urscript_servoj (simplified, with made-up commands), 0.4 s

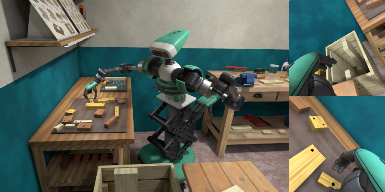R joints 68 69 -54 108 53 -72 50, 577 -334 63, -1 1 -100, 97 -23 -1, 37, tips 15 21 124, 24 72 125, 7 73 125, -10 40 66, -21 39 60. L joints 138 128 -86 120 103 -94 -21, 294 494 200, 1 0 -100, -95 31 -2, 96, tips 15 12 123, 21 -106 124, 4 -106 125, -13 -107 122, -28 -104 102. Torso joints 170. Base. Camera 1024 1011 649, -54 -75 -38, -82 57 3
right: servoj([1.1919, 1.2070, -0.9352, 1.8825, 0.9204, -1.2619, 0.8749])
right: rq_move(157)
right: set_thumb([0.015, 0.021, 0.124])
right: set_index([0.024, 0.072, 0.125])
right: set_middle([0.007, 0.073, 0.125])
right: set_ring([-0.010, 0.040, 0.066])
right: set_little([-0.021, 0.039, 0.060])
left: servoj([2.4168, 2.2270, -1.5095, 2.1001, 1.7910, -1.6331, -0.3651])
left: rq_move(0)
left: set_thumb([0.015, 0.012, 0.123])
left: set_index([0.021, -0.106, 0.124])
left: set_middle([0.004, -0.106, 0.125])
left: set_ring([-0.013, -0.107, 0.122])
left: set_little([-0.028, -0.104, 0.102])
set_torso([0.170])
set_base([0.000, 0.000, 0.0000])

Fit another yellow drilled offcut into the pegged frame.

right: servoj([1.1518, 1.2036, -0.9508, 1.8743, 0.8849, -1.2159, 0.8942])
right: rq_move(161)
right: set_thumb([0.015, 0.022, 0.124])
right: set_index([0.024, 0.071, 0.125])
right: set_middle([0.007, 0.072, 0.125])
right: set_ring([-0.010, 0.040, 0.065])
right: set_little([-0.021, 0.039, 0.059])
set_base([0.000, 0.000, 0.0002])
